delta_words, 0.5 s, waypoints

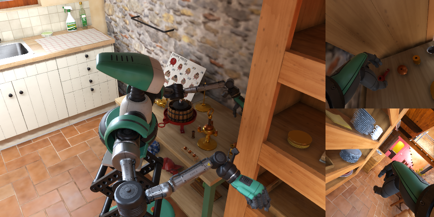R 338 828 633, 33 91 -25, 73 -42 -54, 18, tips 15 24 124, 15 70 126, 6 43 74, -10 40 66, -21 39 60. L 468 970 1385, 0 100 0, -80 0 60, 52, tips 15 -13 125, 24 -80 125, 6 -81 126, -10 -40 66, -21 -39 60. Base. Camera 1889, 0 55 84, 100 1 0

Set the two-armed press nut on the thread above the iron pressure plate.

R right 0 close 1t500500500i500499500m500500499r500500500l499500500 L right 88 down 96 away 51 ccw 24t500500500i500500500m500500500r500500500l500500500 B500500500
